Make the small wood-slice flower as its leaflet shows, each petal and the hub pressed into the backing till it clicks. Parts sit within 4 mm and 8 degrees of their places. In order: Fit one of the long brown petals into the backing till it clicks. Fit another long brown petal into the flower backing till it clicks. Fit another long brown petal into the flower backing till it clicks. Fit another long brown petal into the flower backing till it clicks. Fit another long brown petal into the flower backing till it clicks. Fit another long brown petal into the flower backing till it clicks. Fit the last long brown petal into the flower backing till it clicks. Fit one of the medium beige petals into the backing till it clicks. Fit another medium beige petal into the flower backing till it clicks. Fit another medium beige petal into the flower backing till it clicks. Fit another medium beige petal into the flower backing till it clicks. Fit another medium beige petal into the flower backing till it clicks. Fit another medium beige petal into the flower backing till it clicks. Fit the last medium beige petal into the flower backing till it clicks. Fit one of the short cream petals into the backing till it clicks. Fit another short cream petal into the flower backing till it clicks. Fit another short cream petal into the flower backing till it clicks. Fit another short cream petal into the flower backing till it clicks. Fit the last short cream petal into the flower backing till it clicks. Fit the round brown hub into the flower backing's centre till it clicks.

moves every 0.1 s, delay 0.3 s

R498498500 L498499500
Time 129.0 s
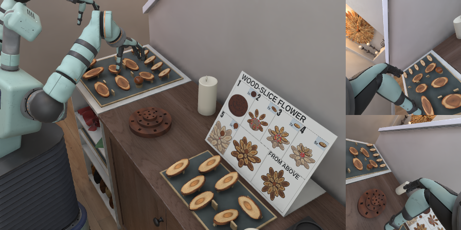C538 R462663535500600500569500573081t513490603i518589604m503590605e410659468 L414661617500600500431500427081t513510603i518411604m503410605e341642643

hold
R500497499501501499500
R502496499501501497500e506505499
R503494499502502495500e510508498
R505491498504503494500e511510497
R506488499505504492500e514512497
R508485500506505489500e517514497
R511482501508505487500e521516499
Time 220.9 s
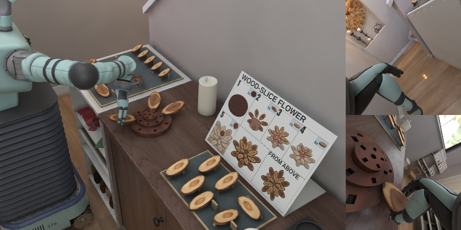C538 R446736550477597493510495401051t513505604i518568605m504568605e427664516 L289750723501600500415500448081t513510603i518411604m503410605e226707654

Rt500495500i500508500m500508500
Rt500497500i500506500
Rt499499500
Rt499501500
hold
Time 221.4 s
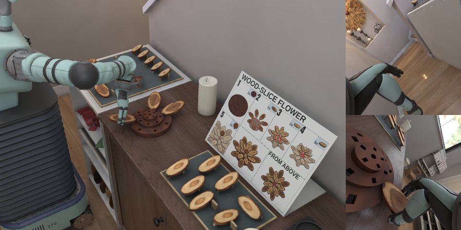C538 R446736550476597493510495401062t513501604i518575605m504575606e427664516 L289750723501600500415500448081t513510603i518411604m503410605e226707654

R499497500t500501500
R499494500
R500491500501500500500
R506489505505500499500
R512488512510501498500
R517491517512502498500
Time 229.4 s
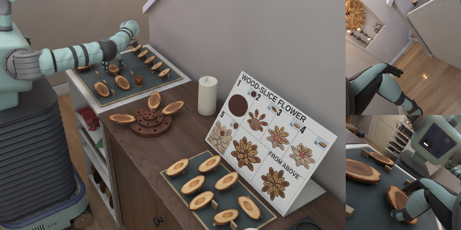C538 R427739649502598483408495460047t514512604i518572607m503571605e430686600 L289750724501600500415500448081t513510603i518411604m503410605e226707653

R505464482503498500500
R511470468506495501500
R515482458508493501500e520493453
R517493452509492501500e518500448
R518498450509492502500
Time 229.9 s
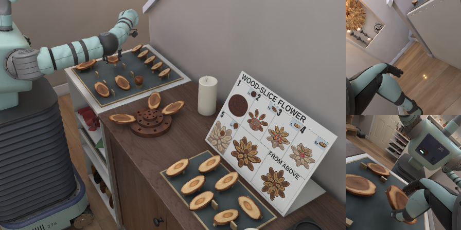C538 R429722644503599487409497458047t513512604i518572607m503571605e436676589 L288750724501600500415501448081t513510603i518411604m503410605e226707653

R518499450509492502500
R517500450509491502500
R518500450508491503500
R518499450508492503500
R518499450509492503500
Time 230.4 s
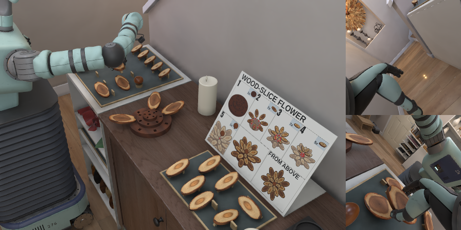C538 R439720619502600505417504445047t513512604i518572607m504571605e442674559 L289750724501600500415501448081t513510603i518411604m503410605e226707653

R518500450509492503500
R519500451508491503500
R519500451508491504500
R518501452508492504500
R515508459507493503500
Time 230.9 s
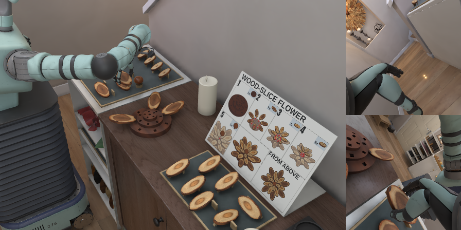C538 R449720592494597523426511434047t513512604i518572607m504571605e437668533 L289750723501600500415501448081t513510603i518411604m503410605e226707654

R511514469505495502500
R506516483502497501500
R502515494
R499508499
R498501500
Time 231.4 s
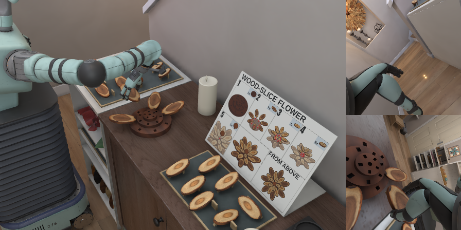C538 R457724571485593534434516427047t513512604i518572607m504571605e431667522 L289749723501600500415501448081t513510603i518411604m503410605e226707654

hold
hold
R500499500
Rt498525494i499493500
hold
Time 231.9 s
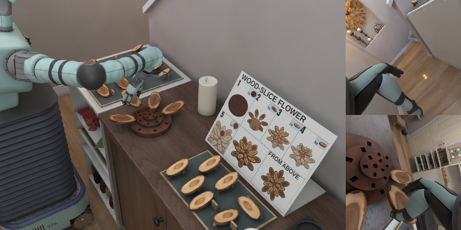C538 R457728571485593534434516426047t513512604i518572607m504571605e431668522 L289750723501600500415501448081t513510603i518411604m503410605e226707654

hold
hold
hold
R499498501
hold
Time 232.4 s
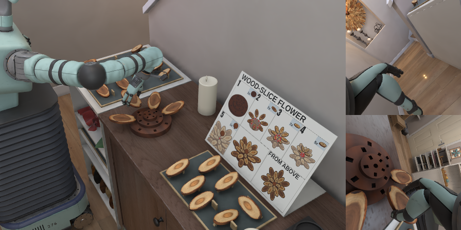C538 R457728571485593534434516426047t512512604i517572607m504572605e432668522 L289750723501600500415501448081t513510603i518411604m503410605e226707654

hold
hold
R499505499502500501500t501525494
R500511499503500501500
R500510499502500501500
R499506499
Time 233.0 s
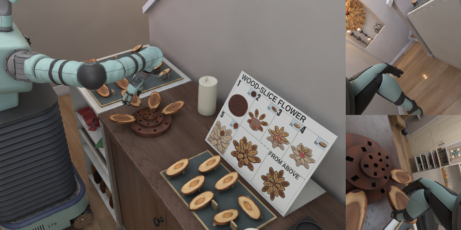C538 R457729571484592535434516426047t512512604i517572607m504572605e432669522 L289750723501600500415501448081t513510603i518411604m503410605e226707654

R498503499
hold
R499499497500501500500
R499499496500502500500
R499499496500503499500
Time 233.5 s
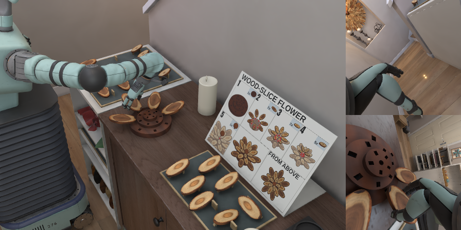C538 R457733571483592536434517427047t512512604i517572607m504572605e432671522 L289750723501600500415500448081t513510603i518411604m503410605e226707654

R499499496500504500500
R500500500496502503500
R501502504492499506500
R501504506490497506500
R501504506490495505500
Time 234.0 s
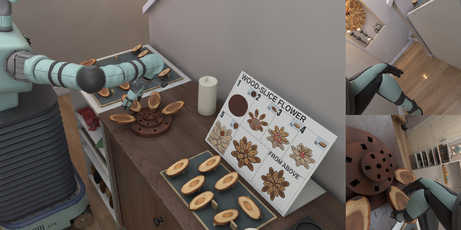C538 R457733570483592535431514429047t511512604i517571607m504571605e432671522 L288749723501600500415501448081t513510603i518411604m503410605e226707654

R500504505491496502500t502525494
R499504503493498500500
R499502501
R499499500499500500500
hold
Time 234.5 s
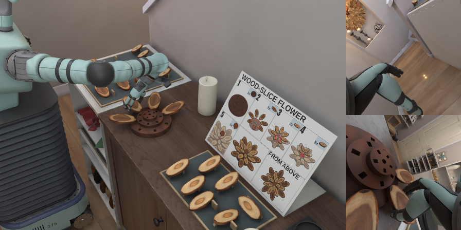C538 R458736572475595517434496425047t513512604i517572607m503571605e437672532 L289750724501600500415500448081t513510603i518411604m503410605e226707654

R499499500
hold
hold
Rt500513498i500496500m500491498
Rt499500500i500499500m500499500
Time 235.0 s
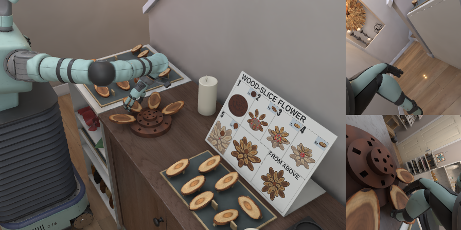C538 R458737572475595516434495425047t514512604i517572607m503571605e437673533 L289750723501600500415500448081t513510603i518411604m503410605e226707654

Rt500499500i500501500m500501500
Rt500499500i500502500m500501500
Rt500499500i500502501m500502500
Rt500498500i500503501m500503500
Rt499491500i500507500m500505500
Ri500507499m500503500
Rt499494500
Ri500502499
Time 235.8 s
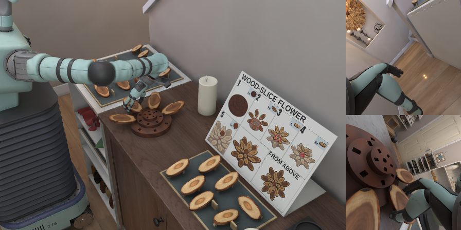C538 R458737572475595516434495425055t514508604i517576608m503575606e437673533 L289750723501600500415500448081t513510603i518411604m503410605e226707654

R499496500i500500499
R499492500i500499499
R503489499501501497500i500502498
R509488499503504492500t500501500i500499498
R515489499504505489500
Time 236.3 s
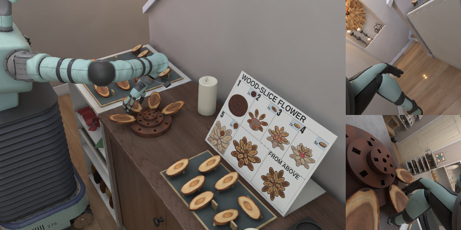C538 R458736572475595516434496425065t513501604i517579607m503577606e437672533 L289750723501600500415500448081t513510603i518411604m503410605e226707654

R519492499504505488500
R517497499504506488500
R512500500504506487500
R507502499503504490500
R502505499502502495500
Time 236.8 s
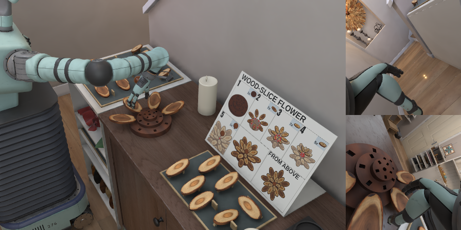C538 R466731572493597523429512430063t513502604i517577605m503577606e435671528 L289750723501600500415501448081t513510603i518411604m503410605e226707654

R499507500
R499509500
R500511500
hold
hold
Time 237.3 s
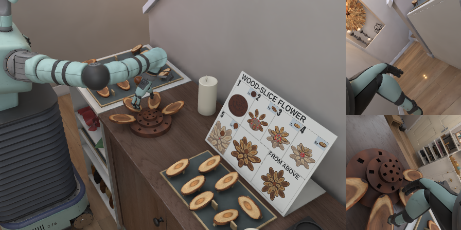C538 R469733572506596527428522435062t513502604i518576605m503576605e434672526 L288750723501600500415501448081t513510603i518411604m503410605e226707654

Ri500503500
Rm500503501
R500501501501500499500t500496500i500508500m500508501
R499487501501500500500t500492500i500511500m500514500
R494476508500501501500i500512499m500515500
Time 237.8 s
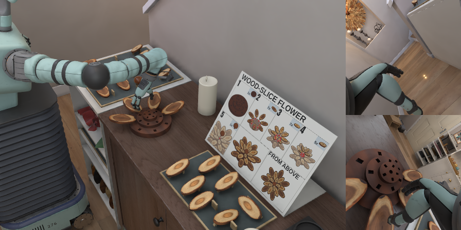C538 R469733572505597525427521434061t513502604i518575605m503575605e435672527 L288750724501600500415501448081t513510603i518411604m503410605e226707654

R486474520499502502500i500505500m500505500
R479482532497503503500i500500501m500498500
R475492542496504505500
R473497547496504506500
R473498548496504506500i500499500
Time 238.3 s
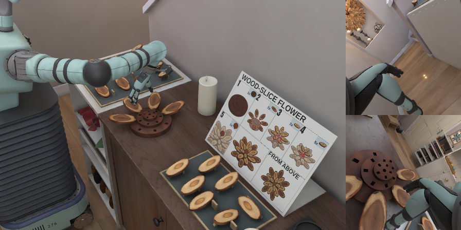C538 R465725578503597523426518435081t513494604i518588605m503589605e436669531 L289749723501600500415501448081t513510603i518411604m503410605e226707654

R473499547497504506500
R472499546497504506500
R473500544497504506500e505517538
R477502539498504505500
R483507528499503504500
